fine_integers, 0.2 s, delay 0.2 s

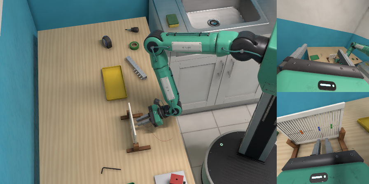R 312 -646 55, 51 -76 -41, -83 -55 -1, 16. L 581 34 624, 18 -98 -7, -98 -19 7, 110. Camera 1245 -203 1655, -55 -26 -79, -41 91 -2
31184,-64556,5537,20027,-10840,13087,1635,58062,3440,62354,14282,-11089,12554,11000

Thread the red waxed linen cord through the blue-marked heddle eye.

32061,-65899,4298,19477,-10579,13496,1635,58058,3438,62358,14265,-11086,12567,11000
